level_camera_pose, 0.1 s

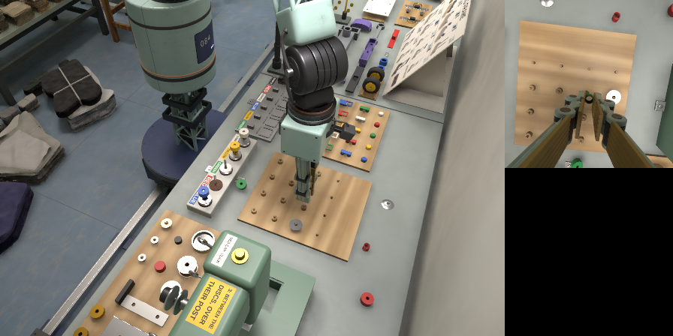R 123 721 543, 5 100 -4, -43 -1 -90, 13. Base. Camera 1590, 0 76 65, 100 0 0
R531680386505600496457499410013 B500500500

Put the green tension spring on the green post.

R518679393503600499457500410011
